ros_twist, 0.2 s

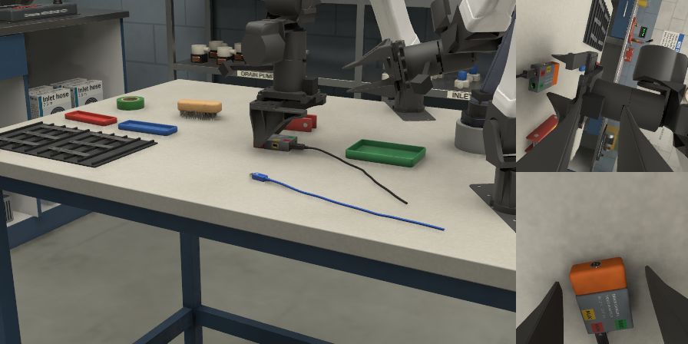R 390 -42 19, 1 -1 -100, -44 -90 1, 75. L 255 60 141, 93 -27 -24, 22 -9 97, 36. Camera 470 1230 365, -5 -95 -31, -100 5 -1

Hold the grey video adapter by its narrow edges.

right_twist: {linear: {x: 0.010, y: 0.010, z: -0.012}, angular: {x: 0.03, y: -0.03, z: -0.01}}
right_gripper: {position: 0.075}
left_twist: {linear: {x: 0.000, y: 0.000, z: 0.000}, angular: {x: 0.00, y: 0.00, z: 0.00}}
left_gripper: {position: 0.036}
